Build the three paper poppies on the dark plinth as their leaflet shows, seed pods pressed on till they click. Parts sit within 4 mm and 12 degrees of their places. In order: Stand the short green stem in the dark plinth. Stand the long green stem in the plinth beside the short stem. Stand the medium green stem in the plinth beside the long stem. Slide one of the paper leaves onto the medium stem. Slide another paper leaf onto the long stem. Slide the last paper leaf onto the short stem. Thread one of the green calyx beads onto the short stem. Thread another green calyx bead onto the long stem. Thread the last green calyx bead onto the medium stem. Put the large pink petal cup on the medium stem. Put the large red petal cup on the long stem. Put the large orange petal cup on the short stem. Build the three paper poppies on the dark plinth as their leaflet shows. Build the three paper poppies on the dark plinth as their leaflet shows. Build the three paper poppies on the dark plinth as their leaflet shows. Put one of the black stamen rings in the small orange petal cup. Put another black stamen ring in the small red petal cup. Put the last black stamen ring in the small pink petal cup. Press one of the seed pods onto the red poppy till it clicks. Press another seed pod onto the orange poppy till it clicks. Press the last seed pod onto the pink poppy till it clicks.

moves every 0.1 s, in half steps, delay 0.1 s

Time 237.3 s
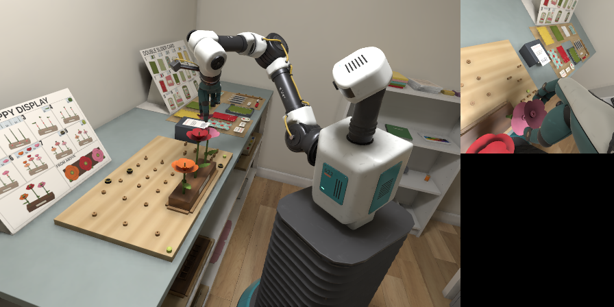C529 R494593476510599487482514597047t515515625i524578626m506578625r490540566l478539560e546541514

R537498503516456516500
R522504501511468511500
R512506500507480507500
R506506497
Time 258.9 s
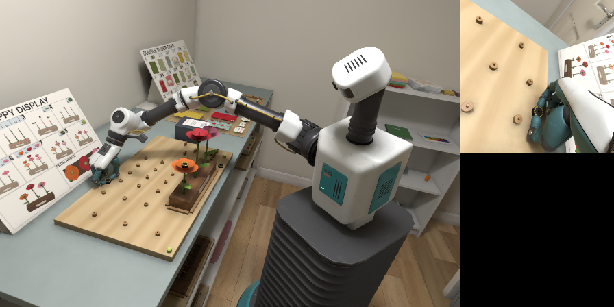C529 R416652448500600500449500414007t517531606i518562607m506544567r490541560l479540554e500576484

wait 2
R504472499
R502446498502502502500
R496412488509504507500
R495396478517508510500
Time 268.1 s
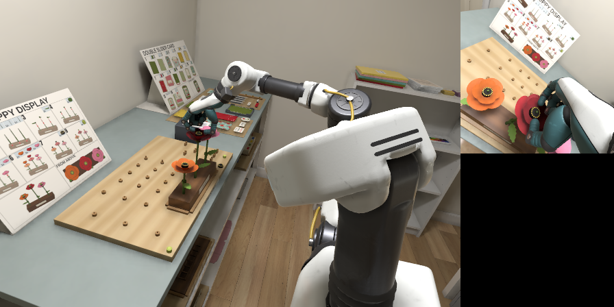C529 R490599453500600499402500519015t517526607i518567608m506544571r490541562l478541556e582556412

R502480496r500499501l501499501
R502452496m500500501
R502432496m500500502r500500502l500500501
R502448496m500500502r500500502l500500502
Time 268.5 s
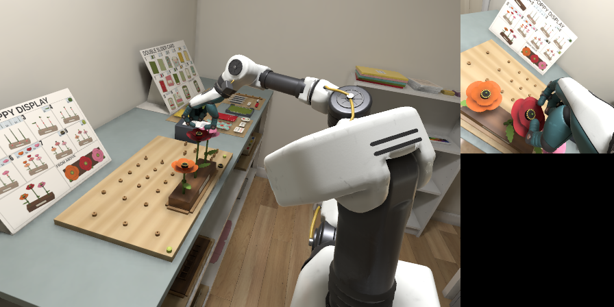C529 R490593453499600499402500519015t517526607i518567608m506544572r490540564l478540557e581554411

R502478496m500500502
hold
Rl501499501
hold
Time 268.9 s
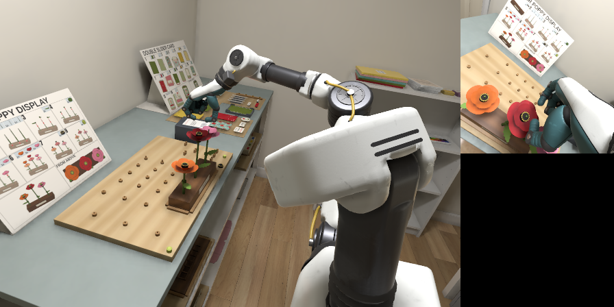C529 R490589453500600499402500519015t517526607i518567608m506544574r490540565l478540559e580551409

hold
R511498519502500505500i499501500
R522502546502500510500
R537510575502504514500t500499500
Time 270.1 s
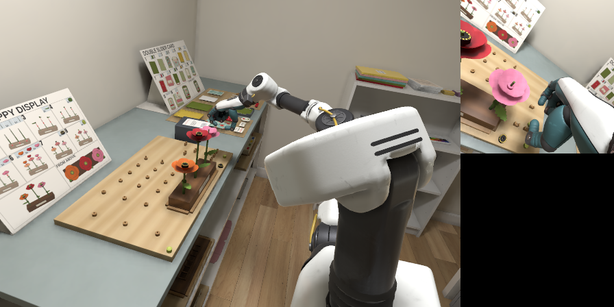C529 R508612491488599502407488533016t517525607i517568608m506544574r490540566l479539560e581571418

R518614500497496488500
R508606488500494487500
R501596483500492487500
R499574484500492491500
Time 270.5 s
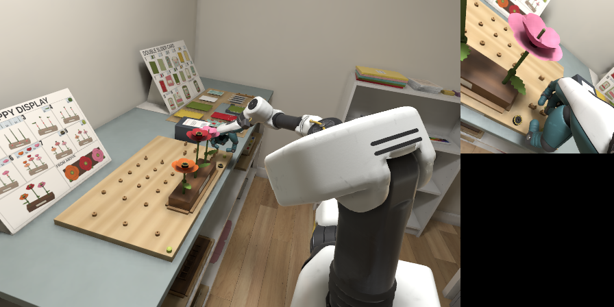C529 R511636491496600499405496530016t517525607i517568608m506544574r490540566l479539560e580579421

R501550489503496495500
R502524492
hold
R503496495500500500500
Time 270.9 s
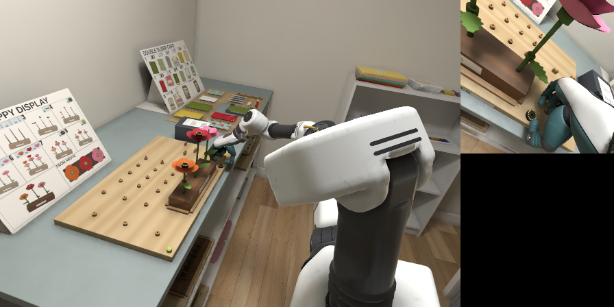C529 R511646490500600500404500528016t517525607i517568608m506544574r490540566l479539560e578581422

hold
hold
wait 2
R501492494
R502492492
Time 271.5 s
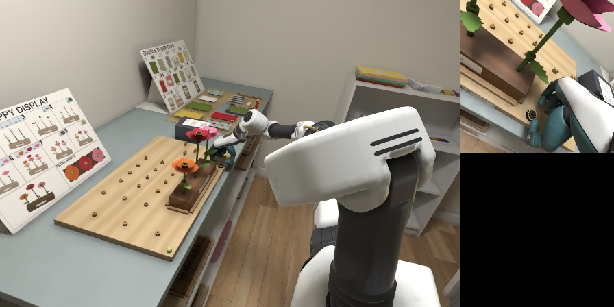C529 R511646490500600500404500528016t517525607i517568608m506544574r490540566l479539560e578581422

hold
hold
hold
R502510496
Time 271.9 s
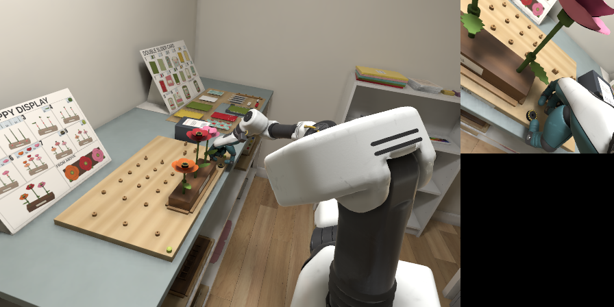C529 R510646490500600500404500528016t517525607i517568608m506544574r490540566l479539560e578581422

R502524496
R503526495
R503516495
R503506495
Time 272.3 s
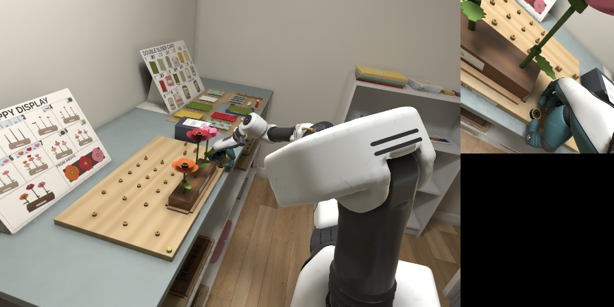C529 R510650490500600500404500528016t517525607i517568608m506544574r490540566l479539560e577583422

hold
hold
Rt500505499i500495500
hold
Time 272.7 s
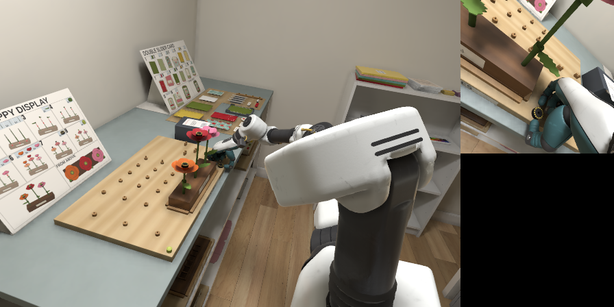C529 R510652490500600500404500528016t517525607i517568607m506544574r490540566l479539560e577583422

Rt500505500
Ri500496500
hold
Rt500498500i500499500
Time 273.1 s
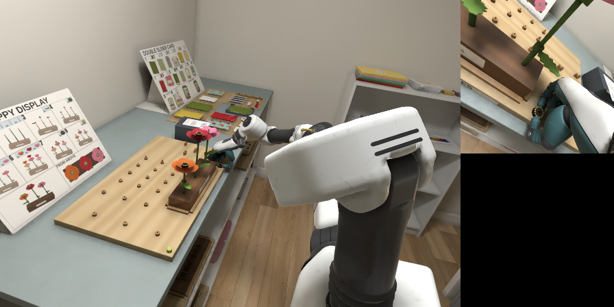C529 R510652490500600500404500528008t517530607i518563607m506544574r490540566l479539560e577583422

Rt500500499i500498499m500500497r500500498l500500498
Rr500500497
Rt500503499i500497500m500500497l501500497
Rm500500497r500500497
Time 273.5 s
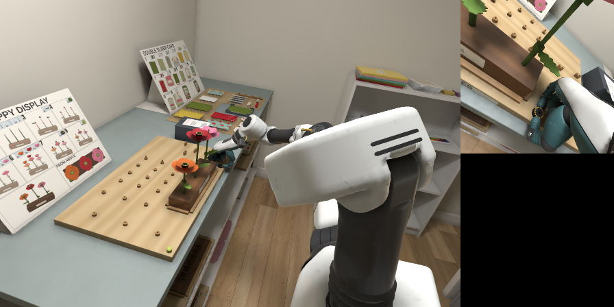C529 R510652490500600500404500528009t517529606i518563607m506544571r490540563l479539558e577583422

Rm500500497r500500497l501501498
R503496495t501503499i501496499m500500497l500501498
Rm500500497r500501498
Rl500501498
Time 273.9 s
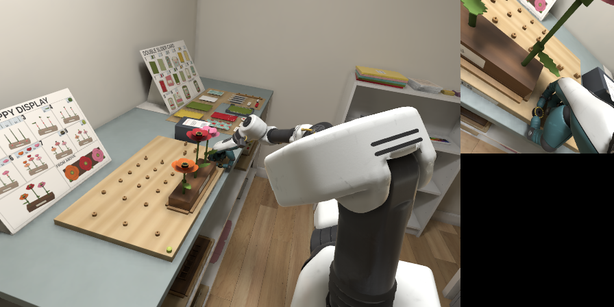C529 R510652490500600500404500528007t518531606i518562608m506544568r490540561l479540555e577583422

hold
hold
R502468496
R501434498499502502500
R503396504502508505500t499502499
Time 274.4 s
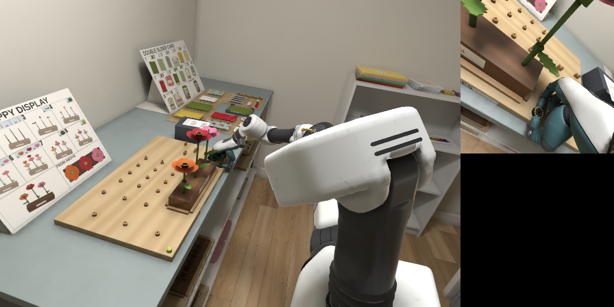C529 R511650490500600500404500528007t518531606i518562608m507544566r490541559l479541554e578583422

R505376509503512508500t499501500i500497499m500500501l500500501
R500366504503512508500t500501499
R491364496504508506500r500500501
R479366479504502502500m500500501
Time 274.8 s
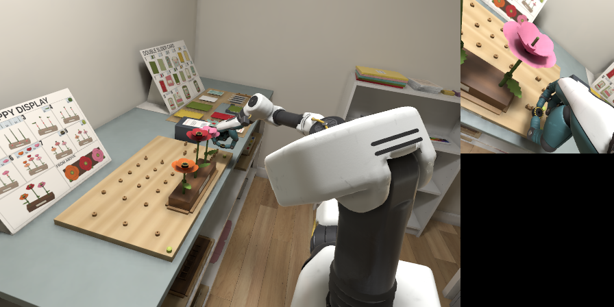C529 R510627492495600501406495534007t517531607i518562608m506544567r490541560l478541554e581576420

R469376463503494499500
R454404443500486496500
R447438430497478492500
R456472439495478491500
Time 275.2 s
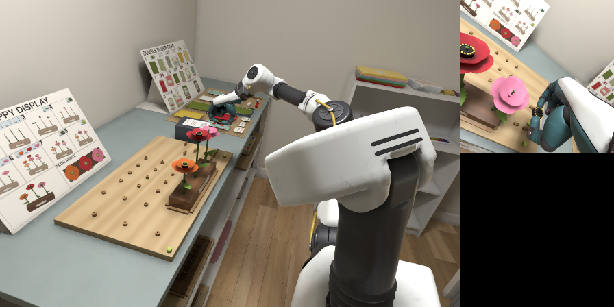C529 R504602486495600503405494531007t518531606i518562608m506544568r490541560l478541554e577565417

R472492458495484493500
R488500479
R498498490498496499500
hold
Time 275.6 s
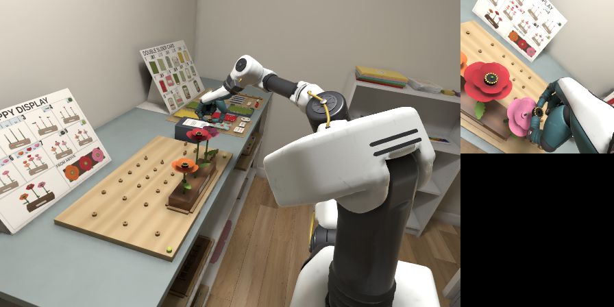C529 R497600477500600500402500520007t518531606i518562608m506544568r490541560l478541554e572560415

hold
R500512491500500504500
R499524488498500508500
R503524490
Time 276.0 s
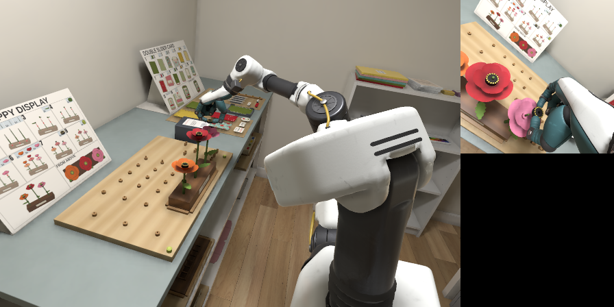C529 R497601476499600500402499519007t518531606i518562608m506544568r490541560l478541554e573560415

R503516495
R500508496502500501500
R500504496
R501504494
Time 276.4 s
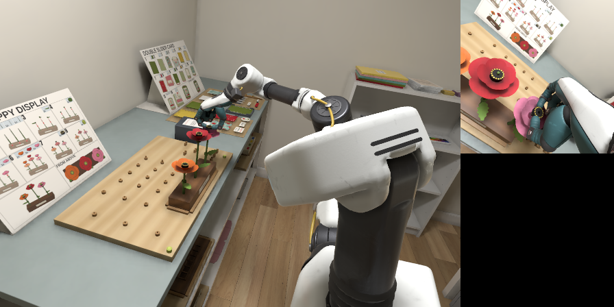C529 R496605476497600499402497519007t518531606i518562608m506544568r490541560l478541554e576563416

R503504495
R502502496
hold
hold
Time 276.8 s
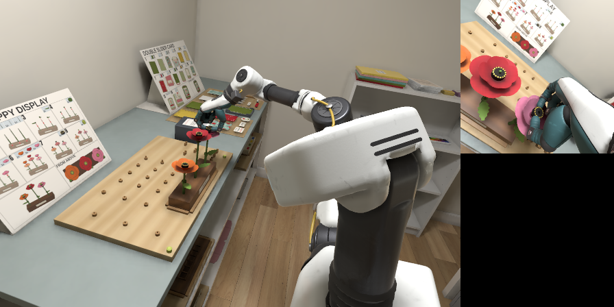C529 R496607476496600499402497519007t518531606i518562608m506544568r490541560l478541554e576563416

hold
Rt499500500i500498499
Rt499500500i500499500
Rt500498500i500502500
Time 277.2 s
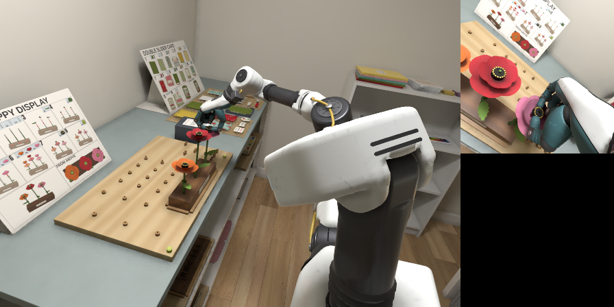C529 R496607476496600499402497519008t518530607i518562608m506544568r490541560l478541554e576563416

Rt500496500i499504500
Rt500495500i499504500
Rt500498500i500504500m500500501r500500501l500500501
Rm500500504r500500502l500499502
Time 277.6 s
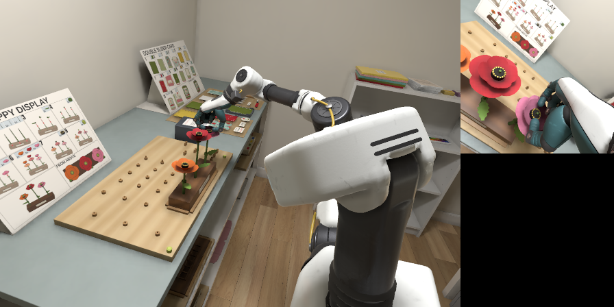C529 R496607476496600499402497519014t518526607i517566608m506544568r490541560l478541555e576563416

Rm500500505l501498503
Rm500500504r500500502l501499503
Rr500500502
R502494496m500500501r500500502l500500502
R502488496m500500501r500500502
